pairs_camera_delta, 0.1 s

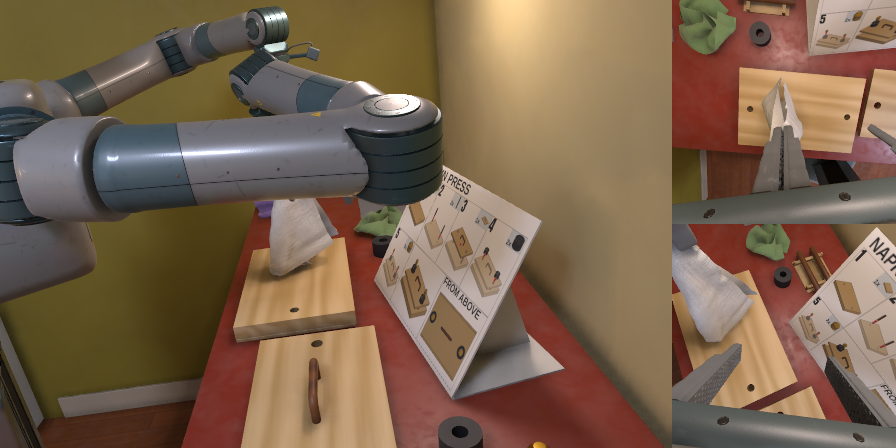R -31 -56 984, 34 64 69, 87 6 -49, 114. L -100 -156 1138, 14 92 36, 27 31 -91, 2. Base. Camera 565, -14 -92 -36

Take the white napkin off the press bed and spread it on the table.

R: position x=-9 y=-1 z=+28 rotation rx=+5.4 ry=-4.4 rz=-4.2 grip=+2 | L: position x=-10 y=-42 z=+5 rotation rx=-0.8 ry=-5.4 rz=-2.0 grip=-2 | base forward=+0 left=+0 turn_left=+0.0
